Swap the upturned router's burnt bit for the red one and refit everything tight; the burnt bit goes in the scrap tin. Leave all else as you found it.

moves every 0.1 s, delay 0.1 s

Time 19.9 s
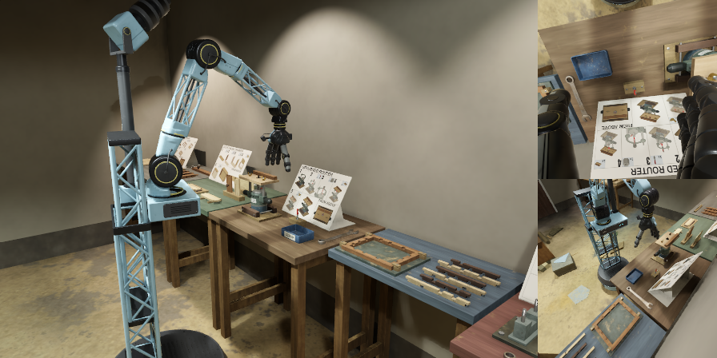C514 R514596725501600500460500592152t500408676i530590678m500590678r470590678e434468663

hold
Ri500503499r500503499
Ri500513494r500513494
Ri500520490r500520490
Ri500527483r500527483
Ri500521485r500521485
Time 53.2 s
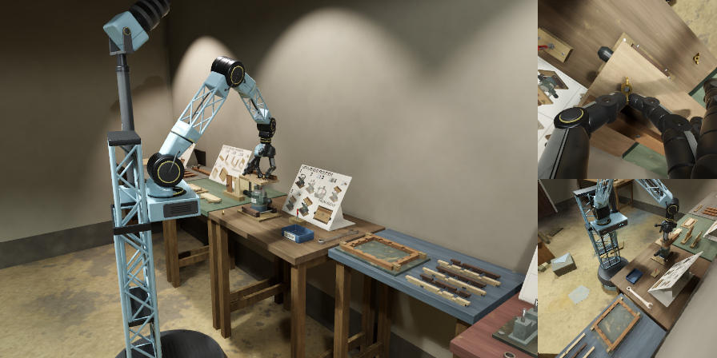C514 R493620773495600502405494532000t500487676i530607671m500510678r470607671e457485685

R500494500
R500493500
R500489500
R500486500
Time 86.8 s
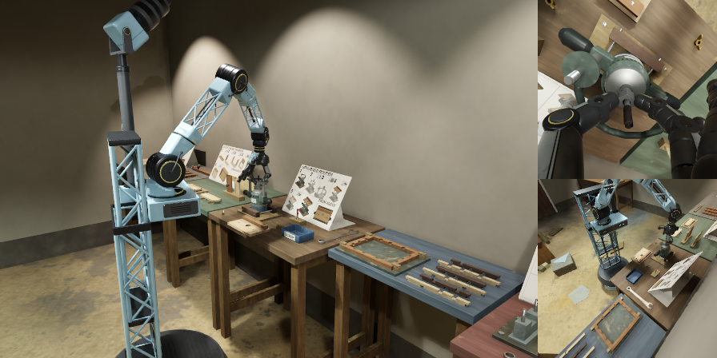C514 R485633786496600502407496535017t500477675i530608669m500518677r470607670e459493697

R500499500500488500500t500511496i500492505m500482493r500493504
R500498500500489500500t500513495i500493504m500480491r500494503
R499497500500491500500t500515495i500496502m500478490r500494503
R500496499500493500500r500496501
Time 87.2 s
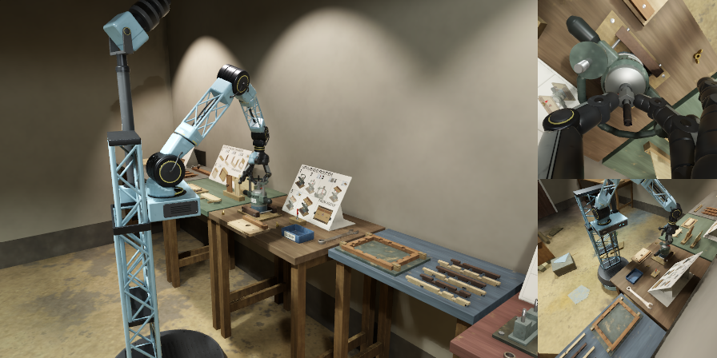C514 R485633786496600501402496520016t500478675i530600675m500517677r470598675e461494696

R500496500t500513496i500498500m500480492r500497501
R500495500500498500500t500508498i500498501m500488496r500498501
R500496500t500506498i500497501m500491497
Ri500497501
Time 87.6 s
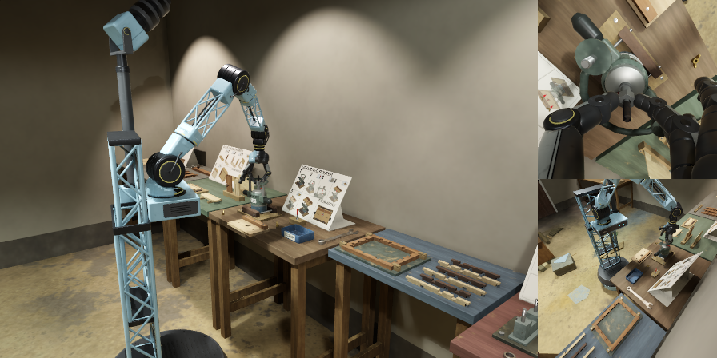C514 R484631786496600501401496514017t500478675i530597675m500518677r470595676e461493695

hold
hold
R500498500
R500497499
R500495499
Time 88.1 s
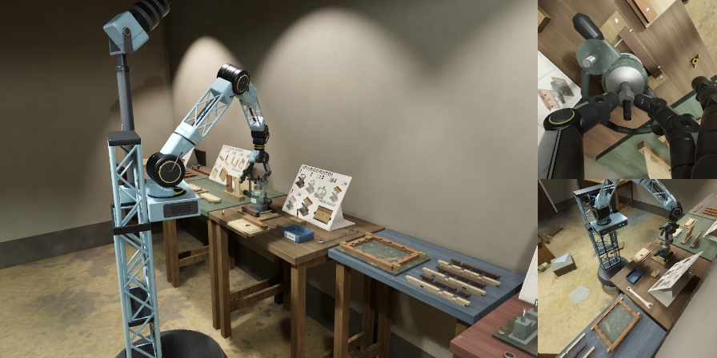C514 R485630786496600501401496514017t500477675i530594676m500518677r470594677e461493695

R500492499
R500487500
R500483500
R500478500
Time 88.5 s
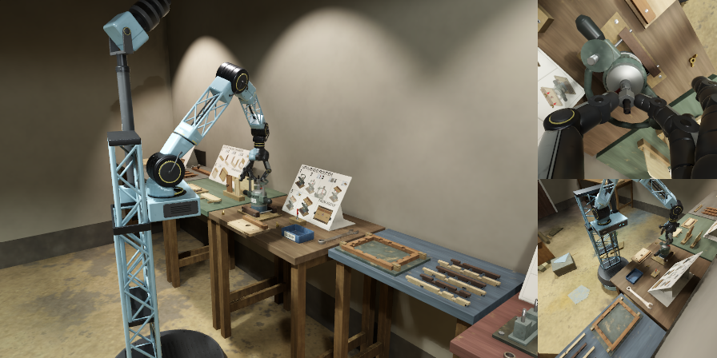C514 R485627786496600501401496514017t500477675i530594676m500518677r470594677e460492694

R500475500
R500474500
R497477499
R481487492
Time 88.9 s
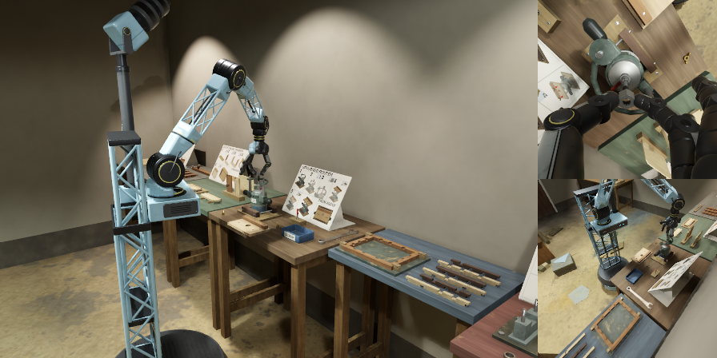C514 R485618786496600501401496514017t500477675i530594676m500518677r470594677e457488691

R464500485
R453519481500499500500
R453536481t500506498
R459552483499499501500t500508497m500487495r500501499e495504515
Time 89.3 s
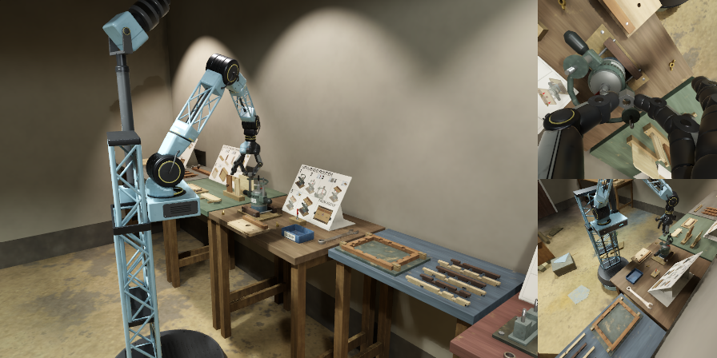C514 R470619780496600501401496514017t500477675i530594676m500518677r470594677e451483688

R465558486499499501500t500510497i500501500m500485494
R468561488t500511496m500482493
R470562488500499500500t500513495m500480491
R470562487t500514494m500477490
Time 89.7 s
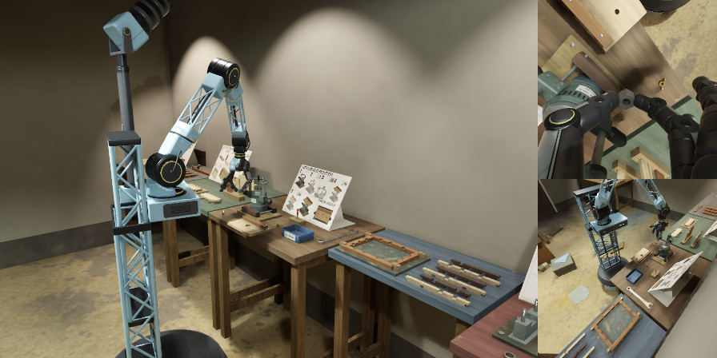C514 R458640775496600500401496513016t500478675i530595676m500518677r470595676e451486696

R470561488501499500500t500515494m500476489
R476555490
R483547492
R491533496
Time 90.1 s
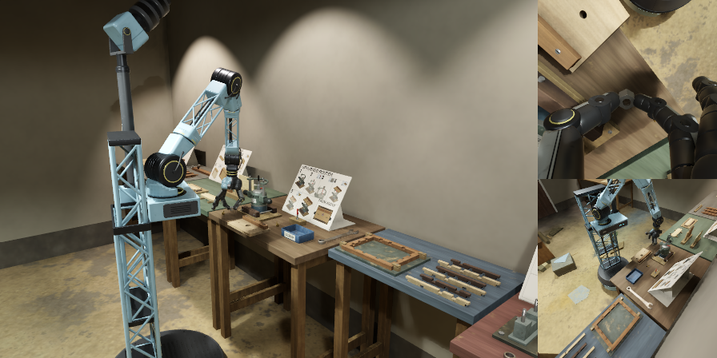C514 R446667770495600500401495512016t500478675i530595676m500517677r470595676e452496711

R497520499
R500510500
R501506499t500512495i500499500m500480491r500499501
R500505500t500507498i500498500m500487495
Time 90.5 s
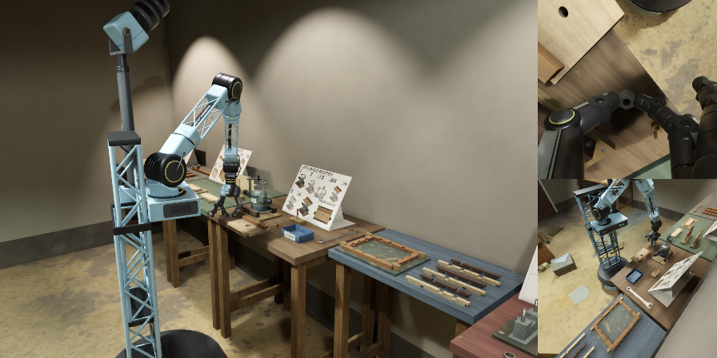C514 R444675769495600501401495512016t500478675i530595676m500517677r470595676e452502718

R500503500t500505499i500499500m500490497
hold
Rt500506498i500501500
R500500500
hold
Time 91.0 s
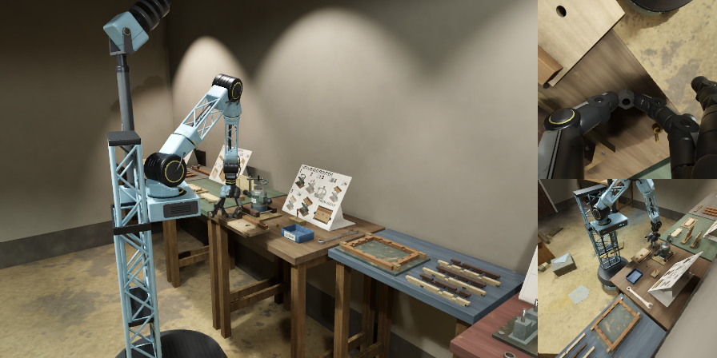C514 R444676769496600501401496512017t500477676i530594676m500518677r470594677e452502719

hold
Rt500503499m500495498
R500500501t500499500m500499500
Rm500501500
R500500501t500499500
R500500501t500499500m500501500
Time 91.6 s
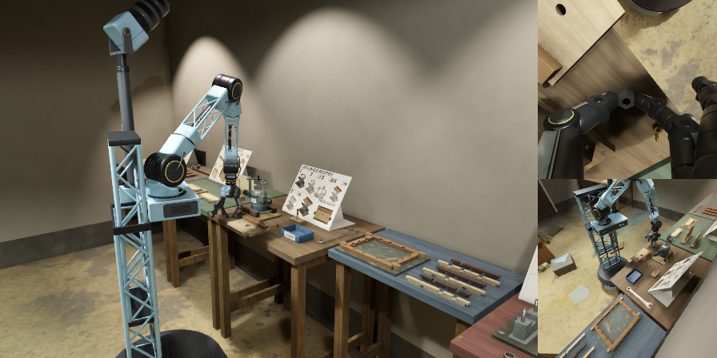C514 R444676770496600501401496512019t500476676i530594676m500519678r470594677e452503719

R500499501t500498500
R500496500t500494500i500502499m500505500r500502499
R500493499t500493500i500516492m500507500r500516492
R500488499t500496500i500517491r500520488
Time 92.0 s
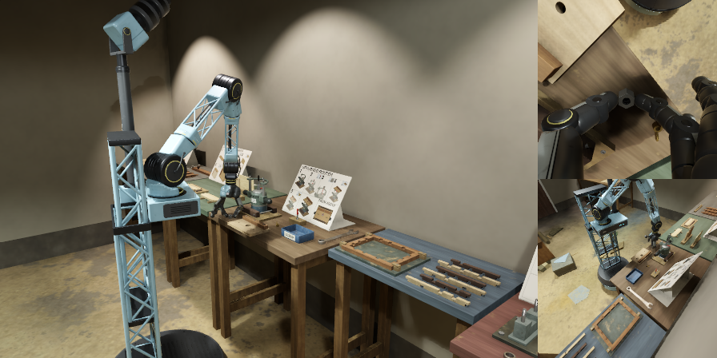C514 R444676770496600501401496512023t500474676i530595676m500521678r470594677e452502719

R501483500t500499500i500520487m500504500r500520487
R507469503500501500500i500513490r500514490
R513456505500502500500i500512490r500511492
R521445508500504500500i500508494r500507494
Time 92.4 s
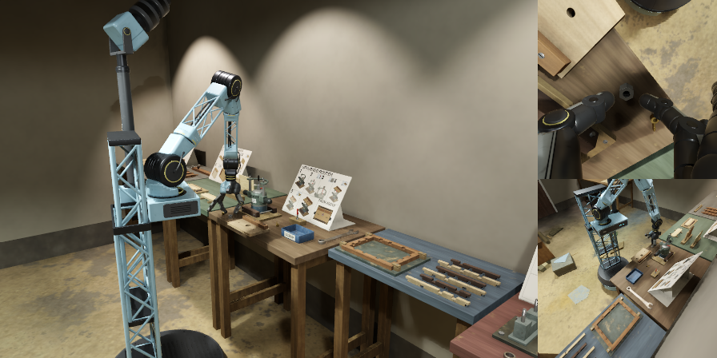C514 R445668770496600501401496512034t500470676i530616664m500527678r470617663e451498713

R527441510500505501500i500505496
R530438512500506501500
R531438512500506501500r500504496e495479469
R530438512499506501500e492482474
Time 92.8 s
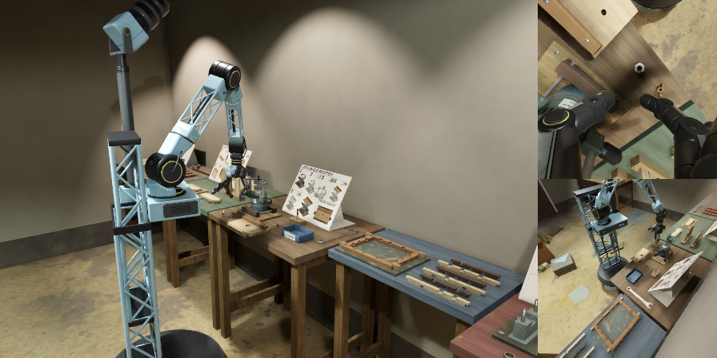C514 R455645774496600502402495518034t500470676i530624657m500527678r470621661e451488698

R532439513499507501500r500505496e493486478
R540447516500508501500e500494484
R547458518500509502500e508502494
R549479519500510502500r500501499e517511504
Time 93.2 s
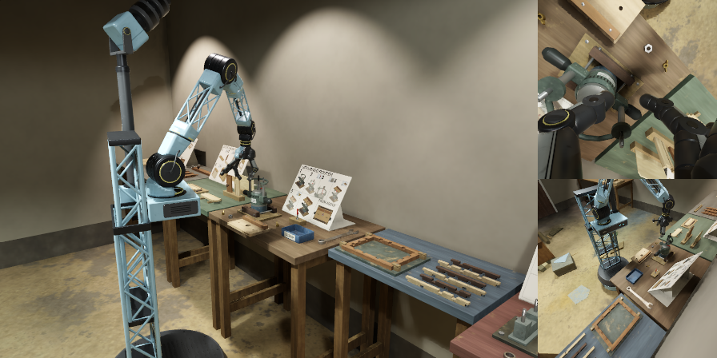C514 R468621779495600502404495527034t500470676i530624657m500527678r470624658e449482689

R545498517500509501500
R528511510
R511515504
R501510500
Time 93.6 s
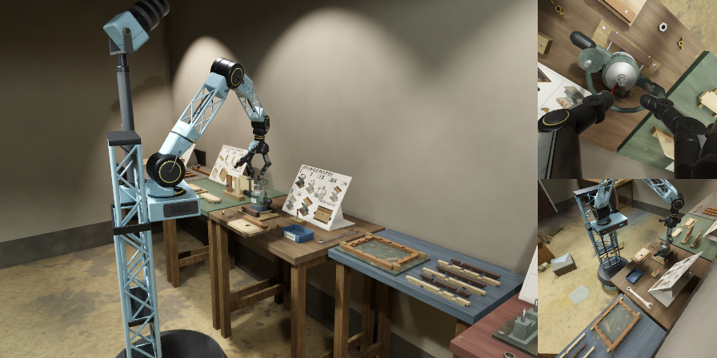C514 R484618786493600502408492538034t500470676i530624657m500527678r470625657e456487691

hold
hold
hold
R499500500500501500500
